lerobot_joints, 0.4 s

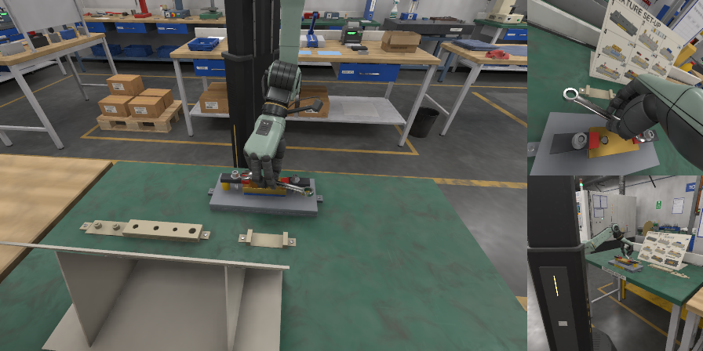R joints 50 -2 117 -10 -80 26, 383 -373 949, 11 3 -99, 27 -96 0, 12, tips 19 39 149, 32 68 150, 9 70 150, -13 51 67. Torso joints 754. Base. Camera 743 -728 1367, -58 53 -62, 67 74 0
{"j1.pos": 49.5, "j2.pos": -1.7, "j3.pos": 117.5, "j4.pos": -10.3, "j5.pos": -79.7, "j6.pos": 25.7, "grip.pos": 10, "thumb_x.pos": 19.3, "thumb_y.pos": 38.5, "thumb_z.pos": 148.6, "index_x.pos": 31.8, "index_y.pos": 68.3, "index_z.pos": 150.4, "middle_x.pos": 9.2, "middle_y.pos": 70.0, "middle_z.pos": 149.7, "ring_x.pos": -13.4, "ring_y.pos": 51.3, "ring_z.pos": 67.5, "t1.pos": 754.1, "forward.pos": 0.0, "left.pos": 0.0, "turn_left.pos": 0.0}

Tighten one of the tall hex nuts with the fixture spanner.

{"j1.pos": 52.4, "j2.pos": -2.0, "j3.pos": 117.9, "j4.pos": -8.4, "j5.pos": -79.6, "j6.pos": 24.0, "grip.pos": 0, "thumb_x.pos": 25.3, "thumb_y.pos": 71.5, "thumb_z.pos": 135.6, "index_x.pos": 27.7, "index_y.pos": 50.9, "index_z.pos": 143.5, "middle_x.pos": 7.3, "middle_y.pos": 54.8, "middle_z.pos": 142.5, "ring_x.pos": -13.3, "ring_y.pos": 50.5, "ring_z.pos": 68.0, "t1.pos": 754.1, "forward.pos": 0.0, "left.pos": 0.0, "turn_left.pos": 0.0}
